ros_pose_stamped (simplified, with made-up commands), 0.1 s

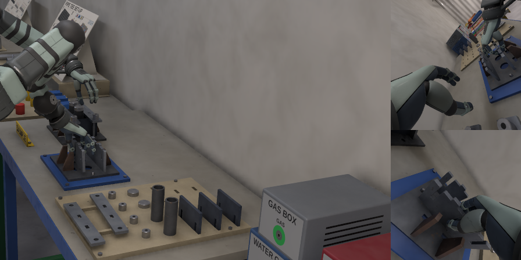R 418 23 915, 1 0 -100, 99 -14 1, 3, tips 13 35 104, 18 51 104, 3 50 102, -10 90 102. L 546 195 1020, 7 -34 -94, -19 92 -35, 50, tips 13 -8 104, 20 -70 105, 5 -71 106, -8 -34 55. Base. Camera -395 -1638 1645, 58 75 -33, 80 -59 7
right_pose: {position: {x: 0.4183, y: 0.0226, z: 0.9146}, orientation: {x: 0.753, y: 0.658, z: 0.001, w: 0.004}}
right_gripper: {position: 0.0028}
right_thumb: {thumb_x: 0.0132, thumb_y: 0.0353, thumb_z: 0.1044}
right_index: {index_x: 0.0180, index_y: 0.0510, index_z: 0.1040}
right_middle: {middle_x: 0.0028, middle_y: 0.0504, middle_z: 0.1022}
right_ring: {ring_x: -0.0101, ring_y: 0.0901, ring_z: 0.1024}
left_pose: {position: {x: 0.5457, y: 0.1949, z: 1.0195}, orientation: {x: -0.101, y: 0.979, z: -0.174, w: 0.017}}
left_gripper: {position: 0.0498}
left_thumb: {thumb_x: 0.0127, thumb_y: -0.0082, thumb_z: 0.1044}
left_index: {index_x: 0.0199, index_y: -0.0705, index_z: 0.1053}
left_middle: {middle_x: 0.0051, middle_y: -0.0707, middle_z: 0.1055}
left_ring: {ring_x: -0.0084, ring_y: -0.0337, ring_z: 0.0554}
base: {forward: 0.0000, left: 0.0000, turn_left: 0.000}

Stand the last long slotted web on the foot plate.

right_pose: {position: {x: 0.4096, y: 0.0250, z: 0.9180}, orientation: {x: 0.744, y: 0.668, z: -0.001, w: -0.007}}
right_gripper: {position: 0.0000}
right_thumb: {thumb_x: 0.0139, thumb_y: 0.0538, thumb_z: 0.0963}
right_index: {index_x: 0.0176, index_y: 0.0424, index_z: 0.1008}
right_middle: {middle_x: 0.0034, middle_y: 0.0435, middle_z: 0.0987}
right_ring: {ring_x: -0.0100, ring_y: 0.0900, ring_z: 0.1024}
left_pose: {position: {x: 0.5454, y: 0.1948, z: 1.0197}, orientation: {x: -0.101, y: 0.979, z: -0.174, w: 0.017}}
left_thumb: {thumb_x: 0.0128, thumb_y: -0.0080, thumb_z: 0.1044}
left_index: {index_x: 0.0199, index_y: -0.0708, index_z: 0.1053}
left_middle: {middle_x: 0.0051, middle_y: -0.0709, middle_z: 0.1055}
left_ring: {ring_x: -0.0084, ring_y: -0.0335, ring_z: 0.0547}
base: {forward: 0.0000, left: -0.0001, turn_left: 0.000}
